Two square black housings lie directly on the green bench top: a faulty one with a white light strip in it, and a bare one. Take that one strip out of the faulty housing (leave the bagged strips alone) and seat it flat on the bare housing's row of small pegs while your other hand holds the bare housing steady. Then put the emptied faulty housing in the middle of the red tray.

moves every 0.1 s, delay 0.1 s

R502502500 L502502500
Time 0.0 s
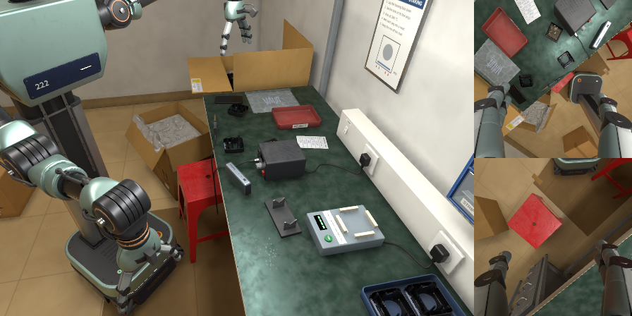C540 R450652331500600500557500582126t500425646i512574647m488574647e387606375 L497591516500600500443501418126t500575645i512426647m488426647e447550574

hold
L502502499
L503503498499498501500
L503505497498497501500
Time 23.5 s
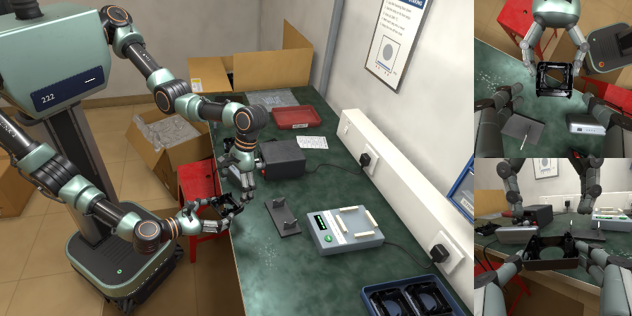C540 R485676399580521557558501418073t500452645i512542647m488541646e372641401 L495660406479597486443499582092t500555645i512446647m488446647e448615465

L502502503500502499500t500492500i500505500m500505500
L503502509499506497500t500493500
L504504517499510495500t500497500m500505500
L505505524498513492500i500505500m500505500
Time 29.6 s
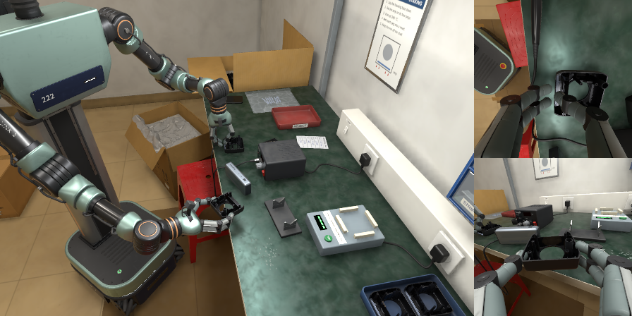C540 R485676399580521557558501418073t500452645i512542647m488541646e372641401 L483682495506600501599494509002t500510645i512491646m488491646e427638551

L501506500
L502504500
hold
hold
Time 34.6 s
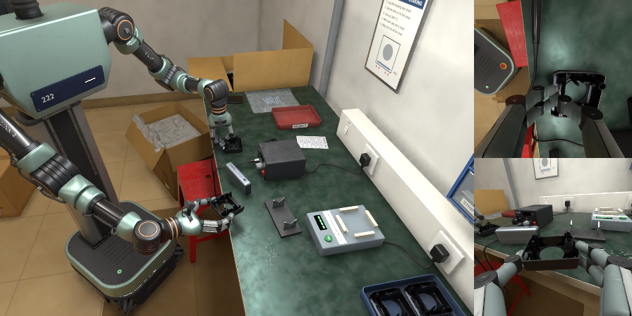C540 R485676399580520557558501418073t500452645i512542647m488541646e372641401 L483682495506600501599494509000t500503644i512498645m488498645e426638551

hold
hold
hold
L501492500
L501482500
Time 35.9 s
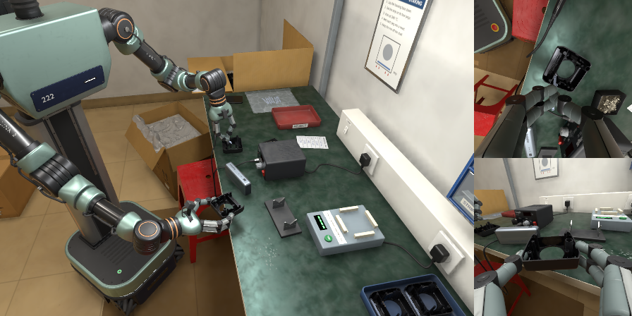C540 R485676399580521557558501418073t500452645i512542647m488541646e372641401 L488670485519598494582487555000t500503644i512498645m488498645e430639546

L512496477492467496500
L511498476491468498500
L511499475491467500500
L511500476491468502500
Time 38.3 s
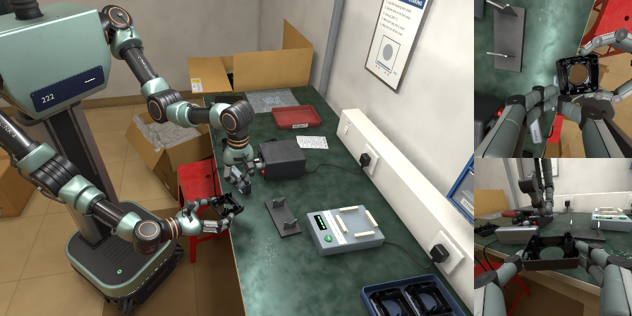C540 R485676399580521557558501418073t500452645i512542647m488541646e372641401 L499662412500600495410498456000t500503644i512498645m488498645e441623465

L500512492500492504500
L502517497500496501500
L502518500
L502517500
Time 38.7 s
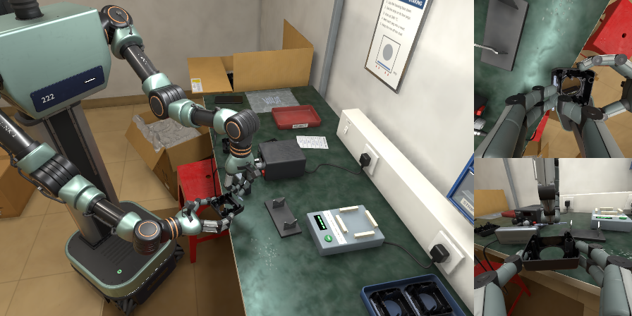C540 R485676399580521557558501418073t500452645i512542647m488541646e372641401 L498666408495600495418493443000t500503644i512498645m488498645e444619464

L502512500
hold
hold
hold
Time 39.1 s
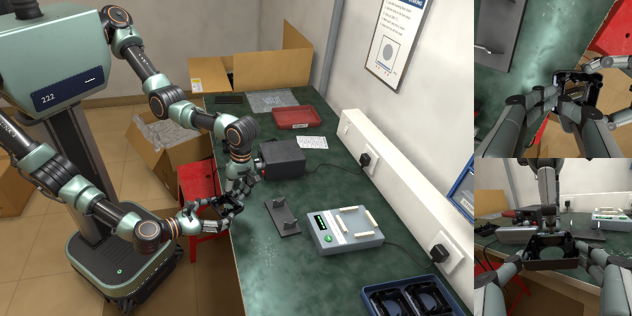C540 R485676399580520557558501418073t500452645i512542647m488541646e372641401 L498670408495600495418493443000t500503644i512498645m488498645e443620464

L500503500
L500505500500501500500
L501505500
L502505500
L502504500
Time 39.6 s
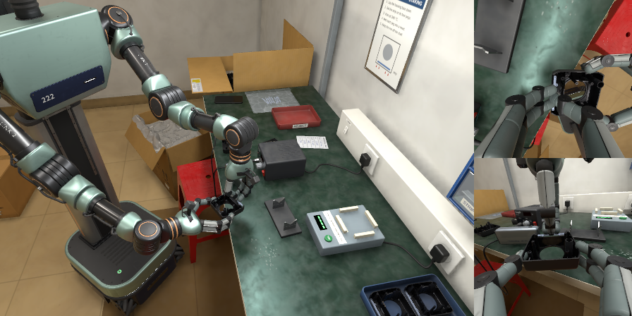C540 R485676399580520557558501418073t500452645i512542647m488541646e372641401 L498671408495600495418493443000t500503644i512498645m488498645e443621464

L501504500
hold
hold
hold
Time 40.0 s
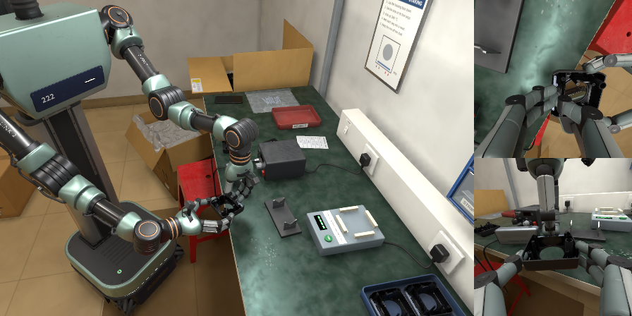C540 R485676399580521557558501418073t500452645i512542647m488541646e372641401 L498672408495600495418493443000t500503644i512498645m488498645e443621464

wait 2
L502502500
hold
L503502499500499500500
L502503499
hold
L501504500
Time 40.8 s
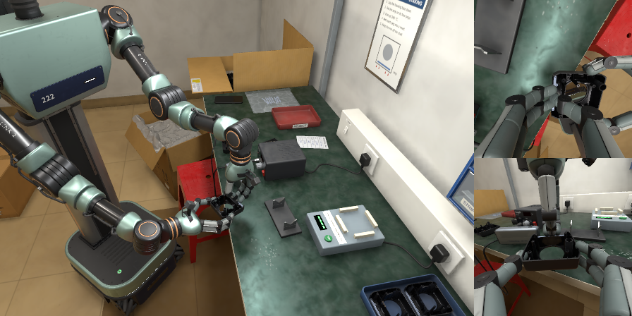C540 R485676399580521557558501418073t500452645i512542647m488541646e372641401 L498672408495600495418493443000t500503644i512498645m488498645e443620464

hold
L502503500
L502503500
L502503500
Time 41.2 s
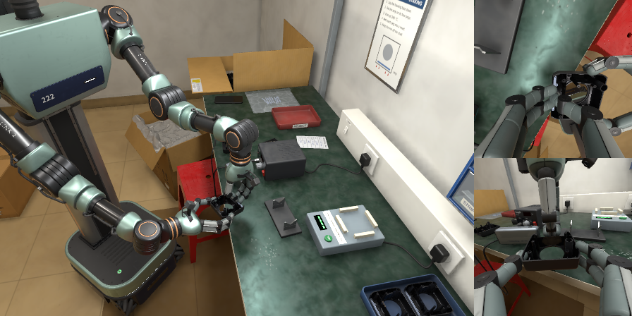C540 R485676399580521557558501418073t500452645i512542647m488541646e372641401 L498673408495600495418493443000t500503644i512498645m488498645e443621464

L501503500
L501503500
L502503500
L502504500
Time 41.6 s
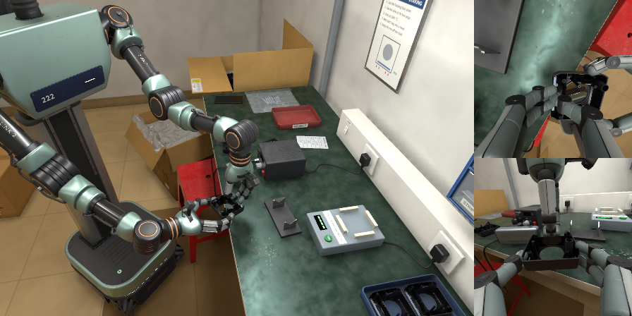C540 R485676399580521557558501418073t500452645i512542647m488541646e372641401 L498673408495600495418493443000t500503644i512498645m488498645e443621464

hold
hold
L501503500
hold
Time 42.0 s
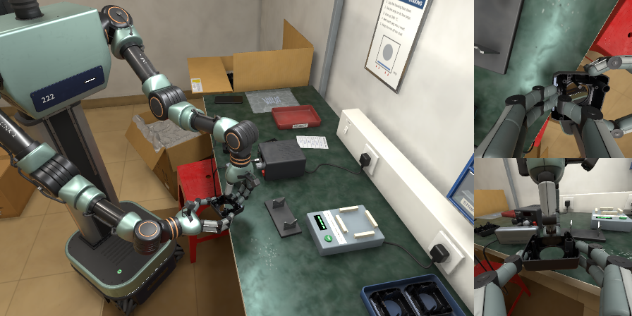C540 R485676399580521557558501418073t500452645i512542647m488541646e372641401 L498674408495600495418493443000t500503644i512498645m488498645e443621464

L502503500
L502503500
L502504500
hold
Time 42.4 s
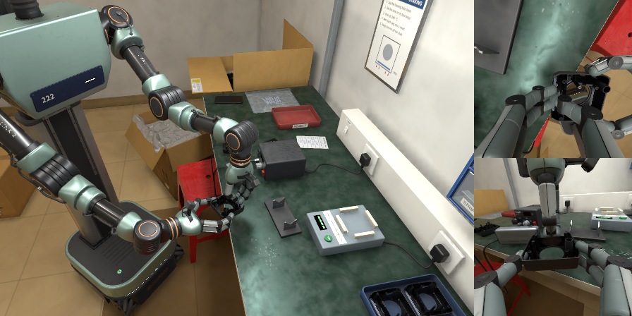C540 R485676399580521557558501418073t500452645i512542647m488541646e372641401 L498674408495600495418493443000t500503644i512498645m488498645e443621464

L502502500
hold
hold
hold
hold
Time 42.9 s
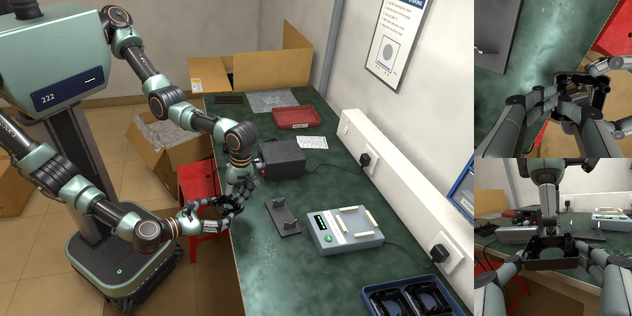C540 R485676399580521557558501418073t500452645i512542647m488541646e372641401 L498674408495600495418493443000t500503644i512498645m488498645e443621464

L501502500
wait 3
L501503499
hold
hold
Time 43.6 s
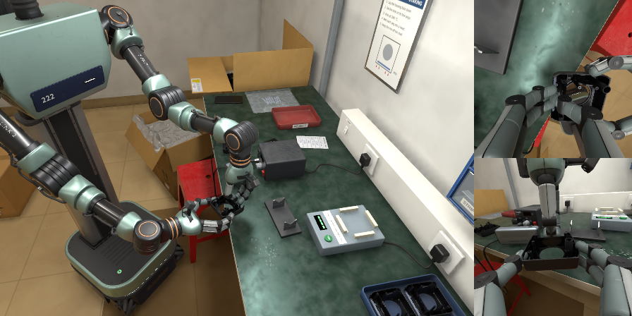C540 R485676399580521557558501418073t500452645i512542647m488541646e372641401 L498674408495600495418493443000t500503644i512498645m488498645e443621464

L502502499
hold
L502502500
L502503501
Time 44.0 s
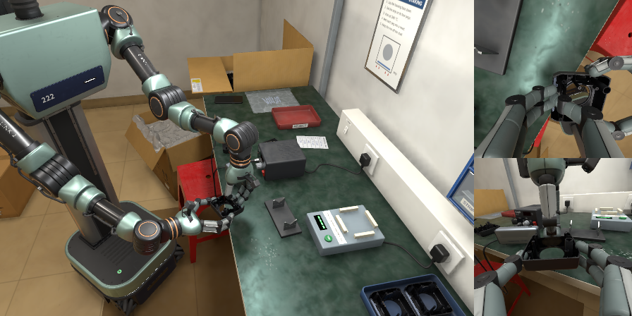C540 R485676399580521557558501418073t500452645i512542647m488541646e372641401 L498674408495600495418493443000t500503644i512498645m488498645e443620464

hold
L501502501
L501502501
L501503500
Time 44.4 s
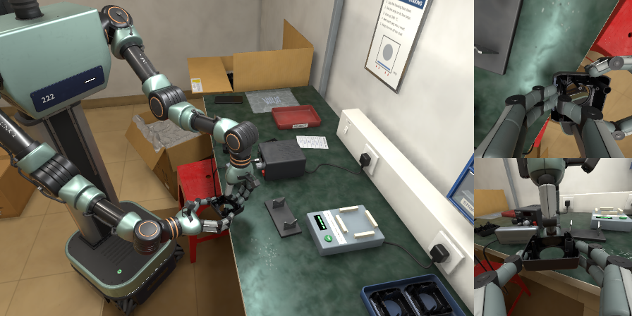C540 R485676399580521557558501418073t500452645i512542647m488541646e372641401 L498674408495600495418493443000t500503644i512498645m488498645e443621464

hold
hold
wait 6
Lt500488494i500508496m500508496
L502502500t500492496i500506497m500506497
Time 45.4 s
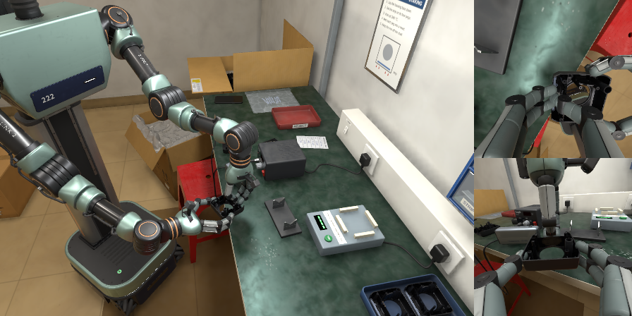C540 R485676399580521557558501418073t500452645i512542647m488541646e372641401 L498674408495600495418493443000t500503644i512498645m488498645e443621464

Lt500494497i500504498m500504498
Lt500496498i500502499m500503499
Lt500497498i500502499m500502499
L502502500t500498499i500502499m500502499
Lt500498499i500501499m500501499
L502501500t500498500i500501500
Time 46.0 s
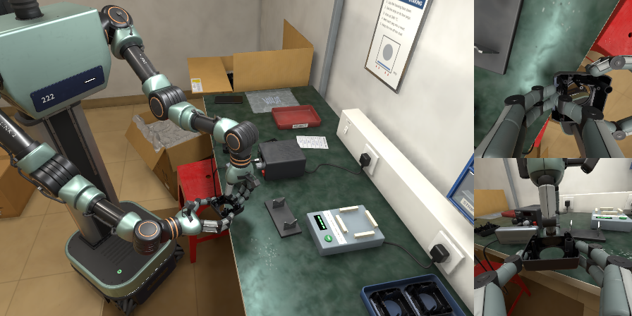C540 R485676399580521557558501418073t500452645i512542647m488541646e372641401 L498674408495600495418493443000t500504644i512496645m488496646e443621464

L502500500t500499500i500501500m500501500
L502499500i500501500m500501500
L502498500
L502497500
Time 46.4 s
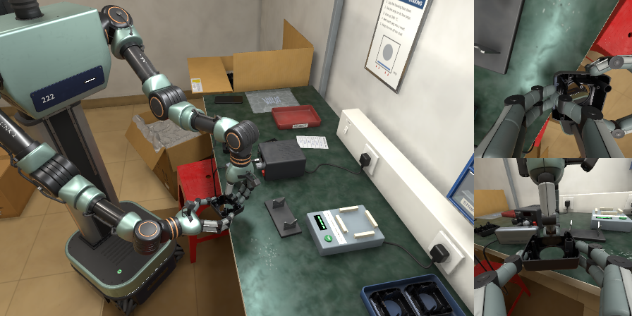C540 R485676399580521557558501418073t500452645i512542647m488541646e372641401 L498674409495600495418493443000t500504645i512496646m488496646e443621464

L503495501
L504493502
L504491502
L503490501
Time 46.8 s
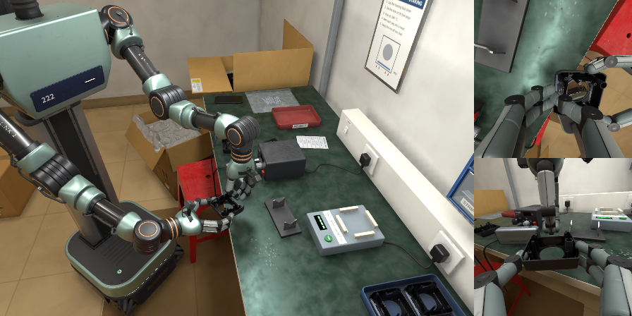C540 R485676399580520557558501418073t500452645i512542647m488541646e372641401 L499670409495600495418493443000t500504645i512496646m488496646e444620464

L502494501
hold
hold
hold
L502495499t500503501i500497501m500497501
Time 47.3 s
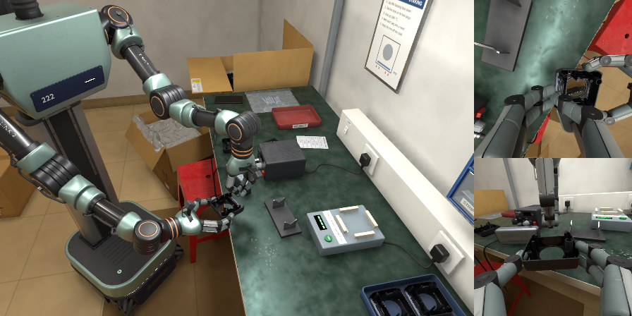C540 R485676399580520557558501418073t500452645i512542647m488541646e372641401 L499667410495600495418493443000t500504645i512496646m488496646e444620464

L502488499499501500500t500522503i500478503m500479503
L501488499499504500500t500538503i500460502m500460502
L501493500499508500500t500539501i500458500m500459500
L501497499498512500500t500531498i500470498m500469498
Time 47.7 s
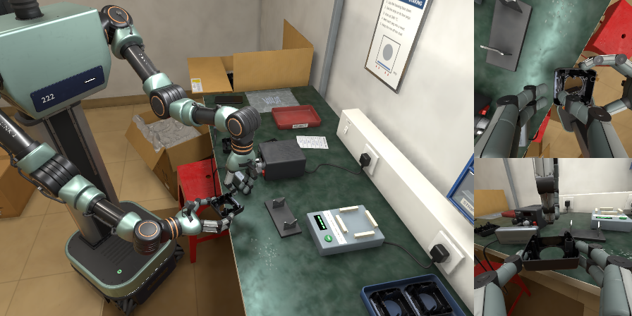C540 R485676399580520557558501418073t500452645i512542647m488541646e372641401 L499663409495600494417493445029t500524648i512477649m488477649e444619464

L500500499497514500500
L500501500497514500500
L500501500497514500500t500503499
L500502499497514500500
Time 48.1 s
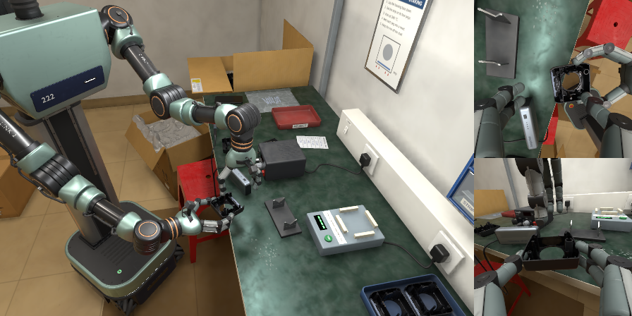C540 R485676399580521557558501418073t500452645i512542647m488541646e372641401 L499661409495599492408492463089t500554646i512448647m488447647e444620465

L501502499497514500500
L501501499497514500500
L501501499497515500500
L500501499497514500500
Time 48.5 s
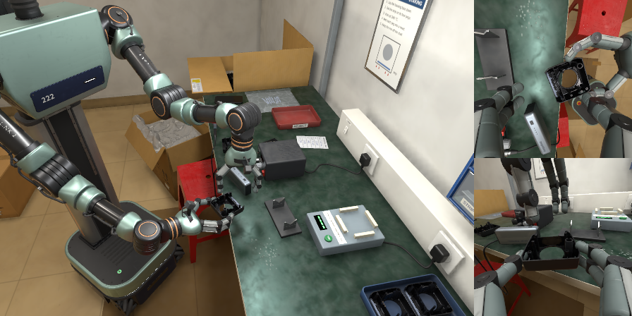C540 R485676399580521557558501418073t500452645i512542647m488541646e372641401 L498661408493599488402491484090t500554646i512447647m488447647e444621465

L500501499497514499500
L500501499497515499500
L501501499497514500500
L501501499498514500500
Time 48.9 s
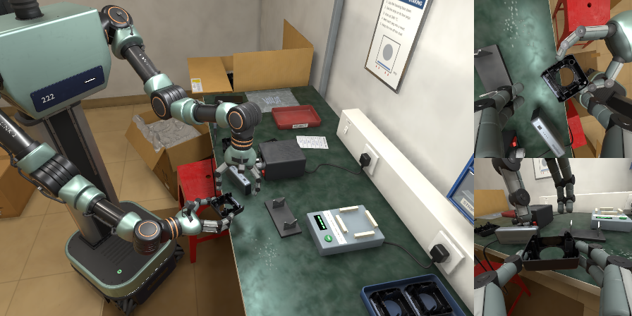C540 R485676399580520557558501418073t500452645i512542647m488541646e372641401 L497661408491599486401492507090t500554646i512447647m488447647e444621466

L501502499498514500500
L500502499497514500500
L500501499497514500500
L500501499497514500500
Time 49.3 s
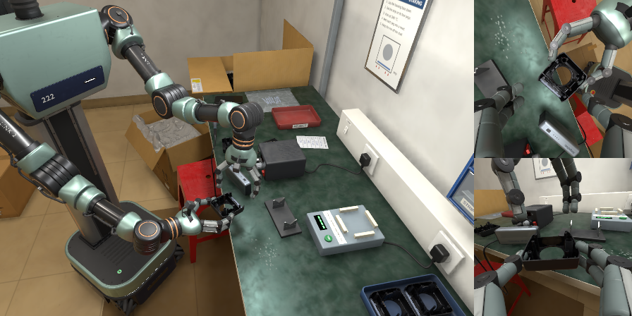C540 R485676399580521557558501418073t500452645i512542647m488541646e372641401 L497661407488598485404493528090t500554646i512447647m488447647e445620466

L500501499497514500500
L500502499497515500500
L501501499497515500500
L501501499497514500500
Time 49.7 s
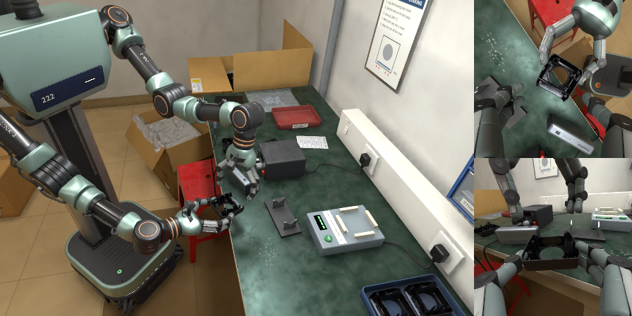C540 R485676399580520557558501418073t500452645i512542647m488541646e372641401 L496660407485597483413495549090t500554646i512447647m488447647e446620466

L501501499497514500500
L500501499497514500500
L500501499497514499500
L501502499497514499500
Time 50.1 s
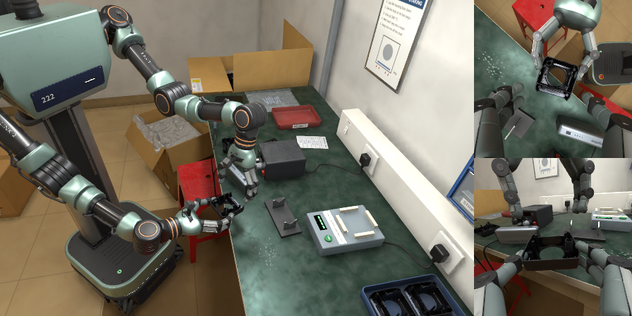C540 R485676399580521557558501418073t500452645i512542647m488541646e372641401 L496660406481597482426498567090t500554646i512447647m488447647e447618466

L501501499498513500500
L501501499498511500500
L501503499498508500500
L500512499
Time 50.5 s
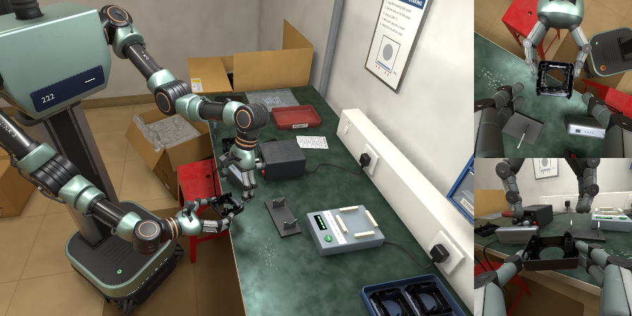C540 R485676399580521557558501418073t500452645i512542647m488541646e372641401 L495660406479596483440501580090t500554646i512447647m488447647e448617466

L499520498500501500500
L499525498
L499525498
L499524498
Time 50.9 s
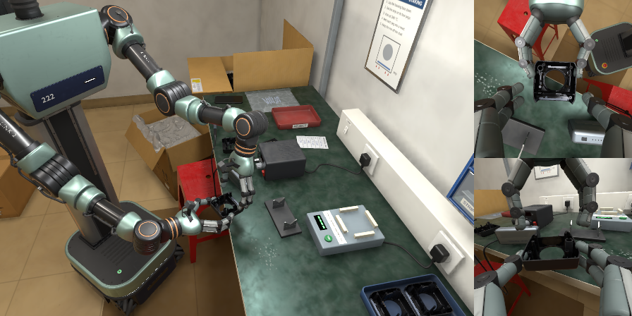C540 R485676399580521557558501418073t500452645i512542647m488541646e372641401 L495666405478596483443502582090t500554646i512447647m488447647e448618466

L499522498
L500514499
hold
hold
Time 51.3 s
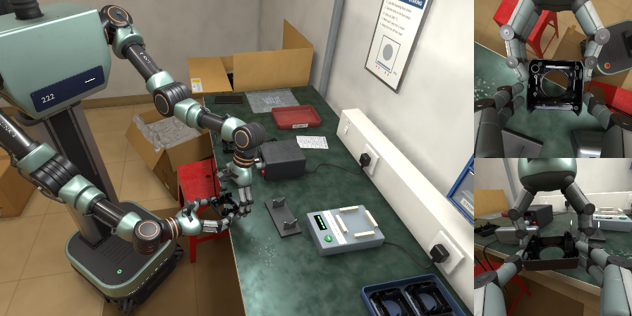C540 R485676399580521557558501418073t500452645i512542647m488541646e372641401 L494675405478596483443502582090t500554646i512447647m488447647e447619466

hold
Lt500494500i500503500m500503500
Lt500493500i500504500m500504500
Li500504500
Lt500503500i500504500m500504500
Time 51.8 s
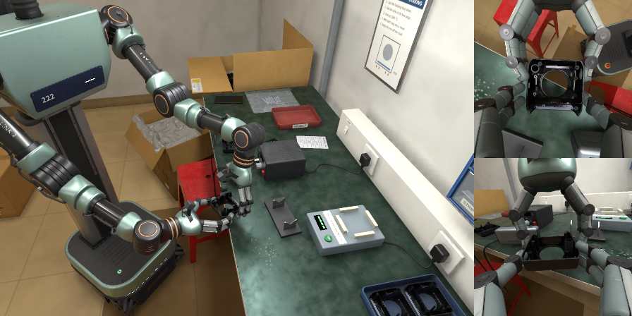C540 R485676399580521557558501418073t500452645i512542647m488541646e372641401 L494674405479596483443502582084t500550646i512449647m488449647e447619466

Li500504500m500504500
Lt500503500i500504500m500504500
Li500504500m500504500
Li500505500m500504500
Li500505500m500504500
Li500500499m500505500
Li500499500
Lt500495500i500501500m500501500
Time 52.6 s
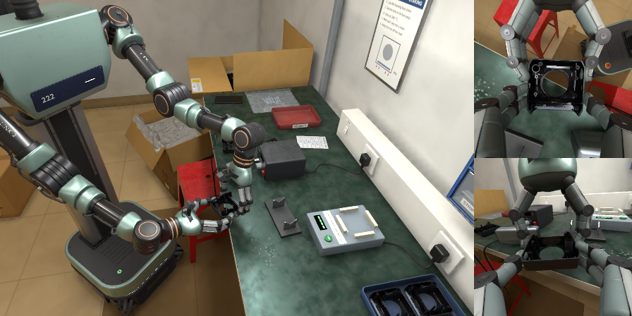C540 R485676399580520557558501418073t500452645i512542647m488541646e372641401 L494674405479596483443502582079t500553646i512457647m488456647e447619466

Lt500490500i500506500m500504499
Lt500485499i500510499m500509499
Lt500482499i500513499m500513499
Li500513499m500513499
Lt500482499i500515499m500515499
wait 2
Rt500513500i500490499m500490500
Rt500499500i500499500m500499500
Rt500499500i500501500m500501500
Rt500498500i500503500m500503500
Rt500497500i500504500m500504500
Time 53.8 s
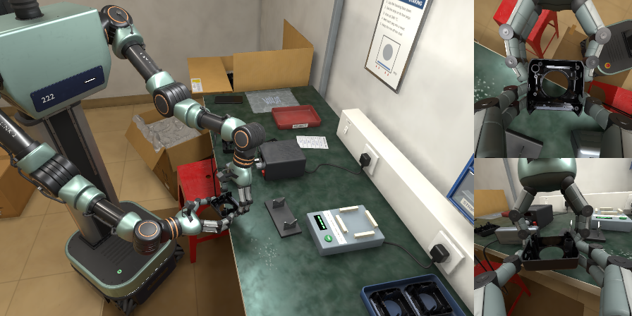C540 R485676399580520557558501418077t500449645i512544647m488543647e372641401 L494674405479596483443502582074t500549645i512457647m488458647e447619466

Rt500493500i500509500m500511500
Rt500495500m500509500
Rt500499500
Rt500502500
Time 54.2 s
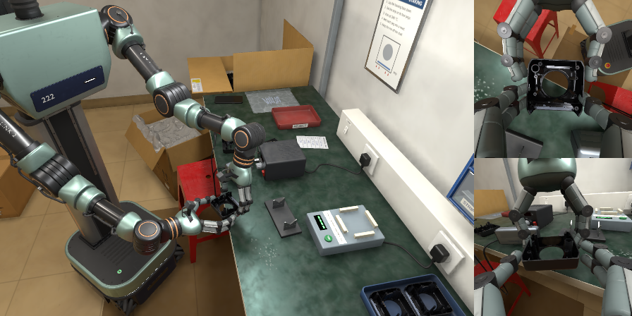C540 R485676399580520557558501418091t500444645i512552647m488552647e372641401 L494675405479596483443502582074t500549645i512457647m488458647e447619466

hold
R497501497
R488498490499500500500
R478496486498500500500 L502497501
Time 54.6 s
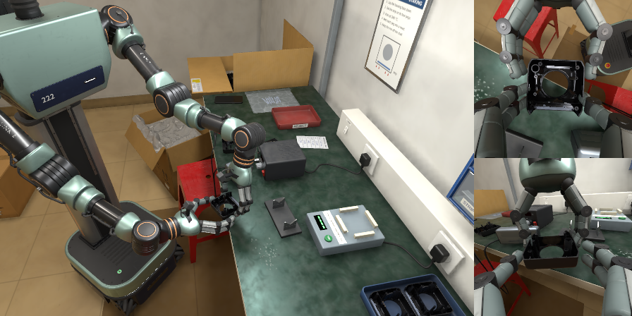C540 R483676398580521557558501418090t500446645i512553647m488553647e372641401 L494675405479596483443502582074t500549645i512457647m488458647e447619466

R471495485497500500500 L502490504
R466495490 L504486515498500498500
R463496499500500500500 L506486530496500496500
R458497506 L507488543495500495500
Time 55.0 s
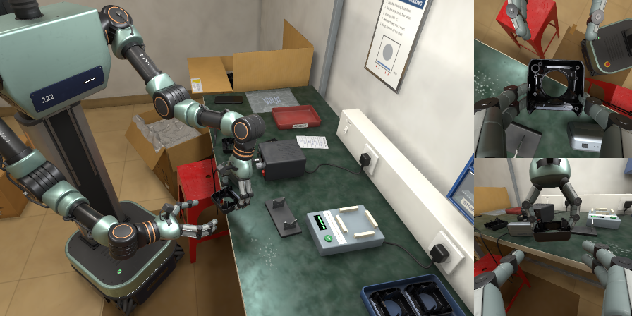C540 R469673392580523556557498418090t500446645i512553647m488553647e360648402 L494669409481596481443505582074t500549645i512457647m488458647e446622468

R452497511501500500500 L508488551495500494500
R448498514 L509490557496500494500
R449498514 L509494559497500493500
R454498513502499499500 L509497561498500493500
